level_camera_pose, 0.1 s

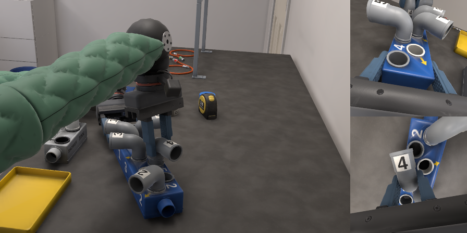R -19 374 725, 12 98 -13, -74 0 -67, 30. L -100 429 888, 32 28 -90, -94 0 -33, 75. Camera 461, 1 39 92, 100 -4 0
R495593431512598487426500433030 L475607472532528410406500467075

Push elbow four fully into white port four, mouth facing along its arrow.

R495593431505599484405500469000 L475610472532530410406500467065
